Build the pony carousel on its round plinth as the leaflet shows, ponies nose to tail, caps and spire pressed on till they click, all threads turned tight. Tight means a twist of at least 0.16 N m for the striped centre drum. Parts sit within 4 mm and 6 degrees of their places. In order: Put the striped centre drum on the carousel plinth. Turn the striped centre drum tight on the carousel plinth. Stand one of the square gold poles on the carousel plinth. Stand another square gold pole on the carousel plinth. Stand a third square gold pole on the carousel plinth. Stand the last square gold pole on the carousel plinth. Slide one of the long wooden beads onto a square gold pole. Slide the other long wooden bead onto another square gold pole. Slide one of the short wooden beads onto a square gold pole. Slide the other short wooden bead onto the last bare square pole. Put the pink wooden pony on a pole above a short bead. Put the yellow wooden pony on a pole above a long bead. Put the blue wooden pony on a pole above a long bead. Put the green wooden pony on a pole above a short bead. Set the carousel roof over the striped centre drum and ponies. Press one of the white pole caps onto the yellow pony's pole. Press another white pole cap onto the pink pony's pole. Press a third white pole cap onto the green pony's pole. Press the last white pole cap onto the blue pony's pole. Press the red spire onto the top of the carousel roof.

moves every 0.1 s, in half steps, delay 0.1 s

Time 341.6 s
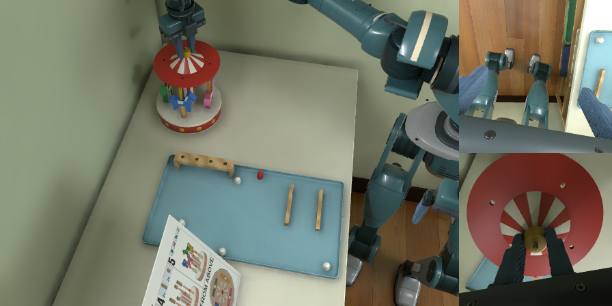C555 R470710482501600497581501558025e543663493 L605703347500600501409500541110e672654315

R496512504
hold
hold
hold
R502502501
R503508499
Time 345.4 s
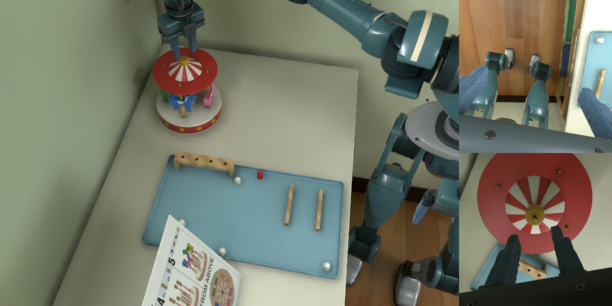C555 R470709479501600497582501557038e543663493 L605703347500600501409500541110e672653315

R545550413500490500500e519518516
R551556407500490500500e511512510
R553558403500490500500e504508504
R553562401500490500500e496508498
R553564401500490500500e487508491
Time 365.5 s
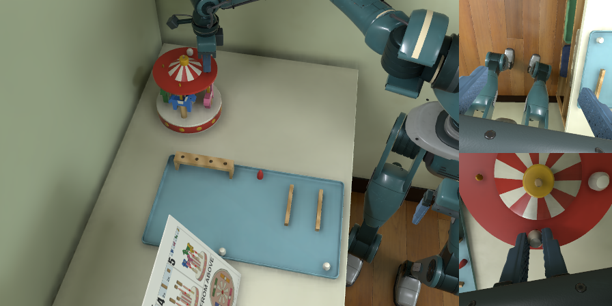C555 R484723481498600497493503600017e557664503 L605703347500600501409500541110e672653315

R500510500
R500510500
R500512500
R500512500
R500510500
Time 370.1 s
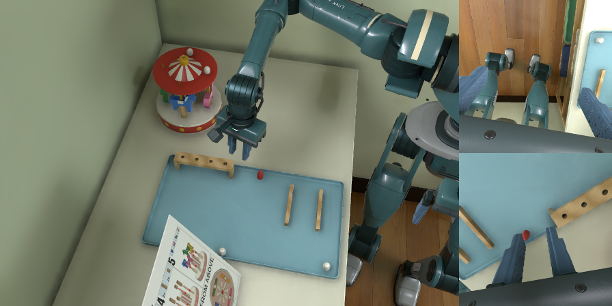C555 R507732411498600494413501549027e536665485 L605703347500600501409500541110e672653315

R578528398498452499500
R585526401498452499500
R588524403497450501500
R587524405496450500500
R589526406496452498500
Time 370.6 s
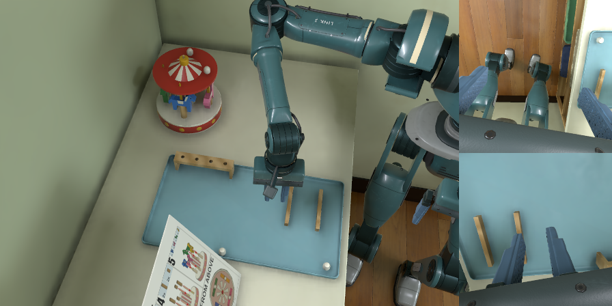C555 R528739384500600492400500505027e522667464 L605703347500600501409500541110e672653315

R589524406496452498500e475516380
R592524405497450501500
R580522415497456501500
R570522427496462498500
R549522446496472498500
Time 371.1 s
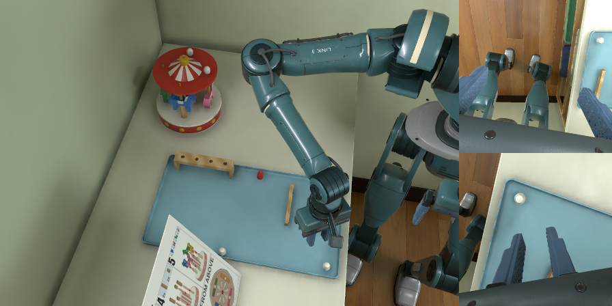C555 R551745360503600491407500463027e517672433 L605703346500600501409500541110e672653315

R529526470498484499500
R512520488500494500500
R504510497
hold
hold
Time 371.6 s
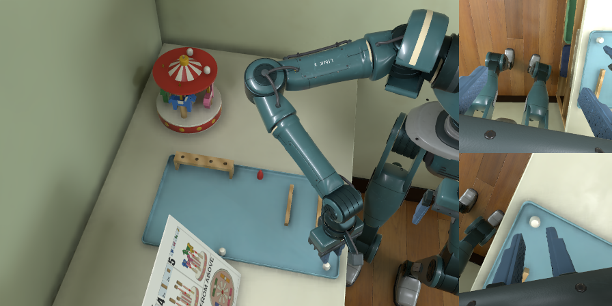C555 R557750354505599491412500453027e518675422 L605703347500600501409500541110e672653315

R499514502
R500530504
R499540506
R499540506500502500500
R500536504
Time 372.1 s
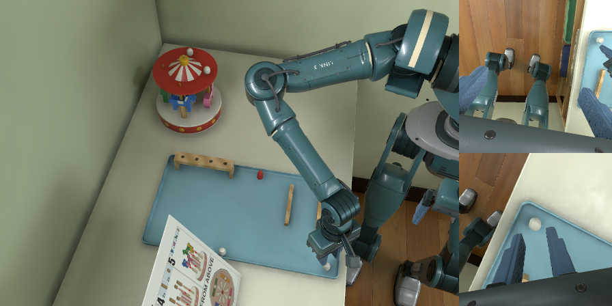C555 R557756355505599491412500453027e518678421 L605703347500600501409500541110e672653315

R500528504
R499516502
hold
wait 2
R500502500
R501506498
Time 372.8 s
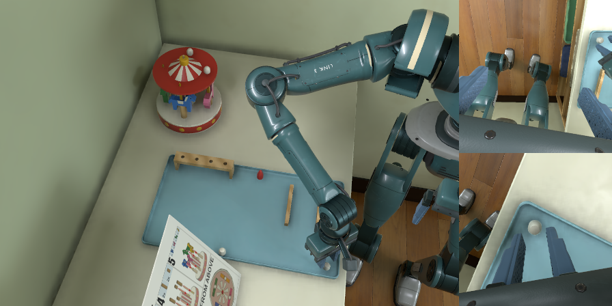C555 R557761355505599491411500454027e519680421 L605703347500600501409500541110e672653315

R501510498
R501510498
R501512498
R500512500
R500510500e500498496
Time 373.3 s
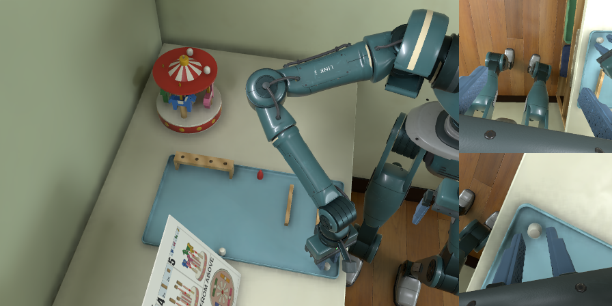C555 R557763355505599491411500454027e519681420 L605703347500600501409500541110e672653315

R500510500
R501510498
R501512498
R500508500
hold
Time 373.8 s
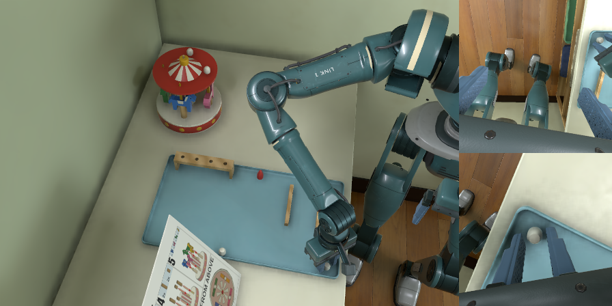C555 R557766354505599491411500454027e519682419 L605703347500600501409500541110e672653315

hold
hold
R500500500500500500473
hold
hold
hold
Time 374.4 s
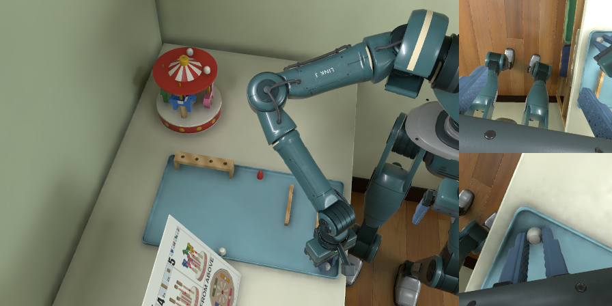C555 R557767354505599491411500454017e520682419 L605703347500600501409500541110e672653315

R500494500
R500480500
R499466502
R498456504
R496454503
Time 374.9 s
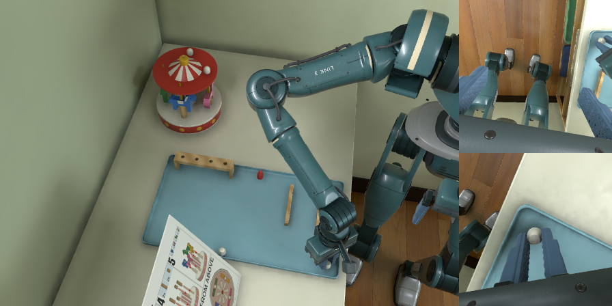C555 R557763355505599491411500454016e519680420 L605703347500600501409500541110e672653315

R498460504
R498472504
R499488502
hold
hold
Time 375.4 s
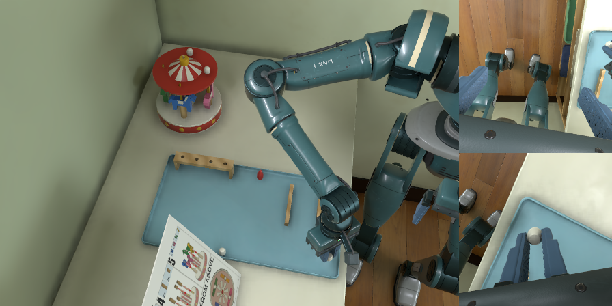C555 R557754356505599491411500454016e518677423 L605703347500600501409500541110e672653315

R494492508500506500500
R482482522500512500500
R463474544500522500500
R448472564500532500500
R435470582500540500500
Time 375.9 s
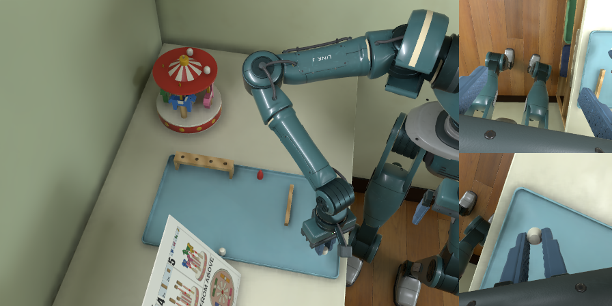C555 R552751360504599490408500462016e517675430 L605703346500600501409500541110e672653315

R428468591500544500500
R425466597503546499500
R424466594503546499500
R424466594502548501500
R426468595502548501500e549482605
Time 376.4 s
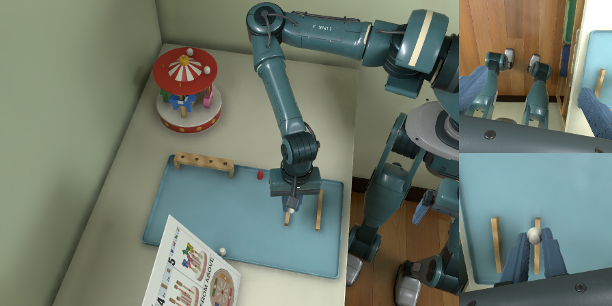C555 R533742384501599489400501501016e521668462 L605703347500600501409500541110e672653315

R426466595502546501500e555486592
R423466596500546500500e558492585
R423466596500546500500
R425468597502546501500
R423468596502546501500
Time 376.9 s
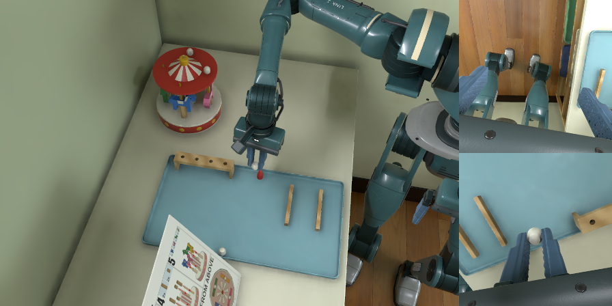C555 R513733410497599490410502544016e537664486 L605703347500600501409500541110e672653315

R422466598502548501500e540496536
R423466596502548501500e531504527
R425464597502548501500
R424464599500548500500
R425466597500546500500
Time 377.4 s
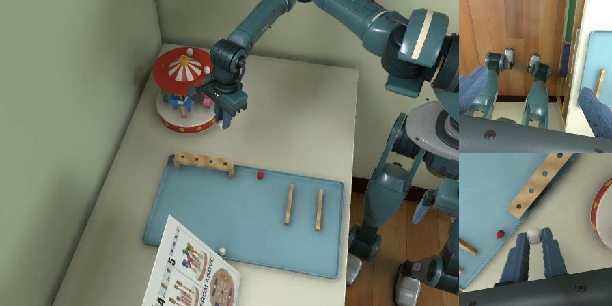C555 R493724436493599493438502578016e547663496 L605703347500600501409500541110e672653315

R426466595502546501500e500502500
R425466597502546501500
R425466597502546501500
R425466597502548501500
R426472595502546501500
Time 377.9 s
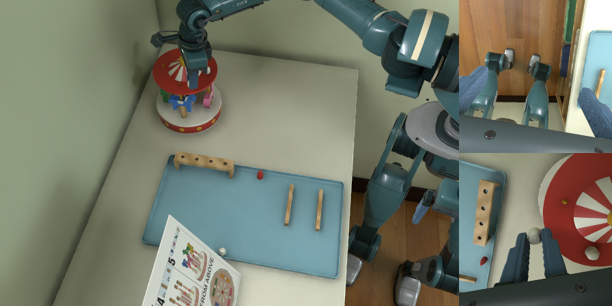C555 R473715462492600495476503597016e546662495 L605703347500600501409500541110e672653315

R429482590502544501500e459502462
R438504579503538504500e459510462
R448524564503532504500
R465534543504520502500 L500500500
R480536522502510501500
